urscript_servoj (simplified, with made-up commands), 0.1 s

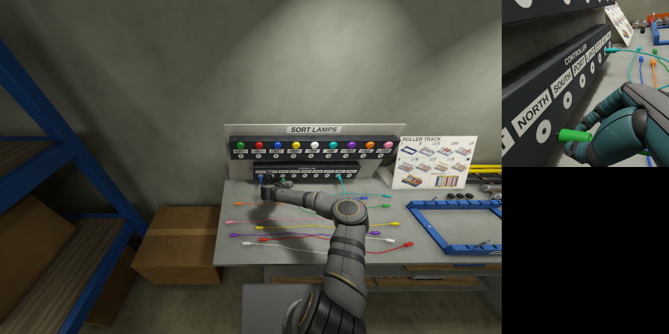R joints 36 80 65 94 37 -84 1, 644 -20 88, 81 1 -59, 1 -100 0, 5, tips 13 26 104, 13 49 106, 5 38 52. Torso joints 581. Base. Head 0 42. Camera 24 159 741, 75 0 -66, 0 -100 0
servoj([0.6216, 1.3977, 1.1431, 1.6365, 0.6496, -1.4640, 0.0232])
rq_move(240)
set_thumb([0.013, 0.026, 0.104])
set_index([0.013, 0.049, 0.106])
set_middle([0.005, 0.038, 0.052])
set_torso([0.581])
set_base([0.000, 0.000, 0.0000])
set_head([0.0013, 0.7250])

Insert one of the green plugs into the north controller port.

servoj([0.6096, 1.4050, 1.1384, 1.6088, 0.6469, -1.4513, 0.0178])
rq_move(255)
set_thumb([0.014, 0.035, 0.102])
set_index([0.014, 0.039, 0.102])
set_base([0.000, 0.000, 0.0002])
